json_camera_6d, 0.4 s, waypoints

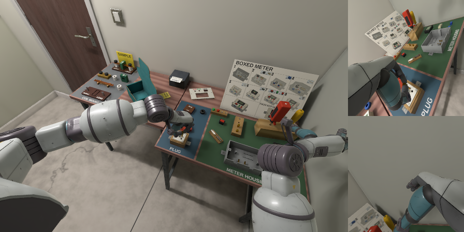R 501 50 557, 48 -31 82, 88 16 -46, 119, tips 21 -14 152, 30 130 154, 6 130 155. L 41 85 782, 0 66 75, -83 42 -37, 0, tips 24 -43 133, 27 -71 135, 9 -55 79. Camera 726, 0 -66 -75
{"right": {"position": [0.501, 0.050, 0.557], "rotation": [-0.013, -0.938, -0.346, 0.875, 0.156, -0.458], "gripper": 0.119, "thumb": [0.021, -0.014, 0.152], "index": [0.030, 0.130, 0.154], "middle": [0.006, 0.130, 0.155]}, "left": {"position": [0.041, 0.085, 0.782], "rotation": [0.558, 0.621, -0.551, -0.830, 0.418, -0.370], "gripper": 0.000, "thumb": [0.024, -0.043, 0.133], "index": [0.027, -0.071, 0.135], "middle": [0.009, -0.055, 0.079]}}

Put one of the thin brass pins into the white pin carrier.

{"right": {"position": [0.501, 0.050, 0.557], "rotation": [-0.014, -0.938, -0.345, 0.875, 0.156, -0.458], "gripper": 0.119, "thumb": [0.021, -0.014, 0.152], "index": [0.030, 0.130, 0.154], "middle": [0.006, 0.130, 0.155]}, "left": {"position": [0.038, 0.097, 0.796], "rotation": [0.558, 0.617, -0.555, -0.830, 0.422, -0.365], "gripper": 0.000, "thumb": [0.025, -0.049, 0.131], "index": [0.028, -0.065, 0.133], "middle": [0.009, -0.055, 0.079]}}
